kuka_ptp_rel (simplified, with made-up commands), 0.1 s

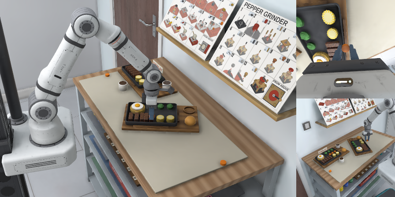R joints -1 26 115 0 39 18, 533 11 949, 0 0 -100, -29 -96 0, 25. Torso joints 519. Base. Camera 180 -1333 1968, 20 81 -55, 97 -24 0

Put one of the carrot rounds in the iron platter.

PTP_REL {A1 -2.14, A2 1.67, A3 -3.00, A4 -0.01, A5 1.33, A6 2.15}
GRIP(21.1)
